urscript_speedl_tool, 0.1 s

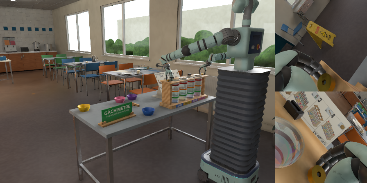R 690 359 2142, 1 100 1, -68 0 74, 36, tips 12 15 105, 18 64 106, 3 64 105. L 280 358 1808, 0 100 -1, -48 1 88, 36, tips 13 -15 105, 17 -63 105, 4 -64 105. Base. Camera 621, 0 25 97, 100 1 0

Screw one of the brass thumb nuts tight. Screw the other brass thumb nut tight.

speedl(in_tool([-0.004, -0.007, -0.009, -0.06, 0.03, -1.93]), a=5) # right
rq_move(142) # right
set_thumb([0.000, 0.000, 0.000]) # right
set_index([0.000, 0.000, 0.000]) # right
set_middle([0.000, 0.000, 0.000]) # right
speedl(in_tool([0.010, -0.002, 0.005, 0.03, -0.02, -1.96]), a=5) # left
rq_move(141) # left
set_thumb([0.000, 0.000, 0.000]) # left
set_index([0.000, 0.000, 0.000]) # left
set_middle([0.000, 0.000, 0.000]) # left
set_base([0.000, 0.000, 0.00])
